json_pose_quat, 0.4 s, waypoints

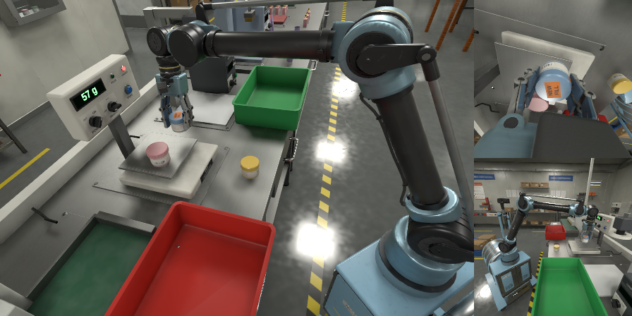R 894 472 153, -13 13 -98, -70 -71 0, 61. Camera 138 588 636, 68 -28 -67, -45 -89 -8
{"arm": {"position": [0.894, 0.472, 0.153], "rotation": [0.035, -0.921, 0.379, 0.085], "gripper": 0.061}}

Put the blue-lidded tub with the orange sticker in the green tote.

{"arm": {"position": [0.922, 0.325, 0.170], "rotation": [0.034, -0.921, 0.379, 0.084], "gripper": 0.054}}
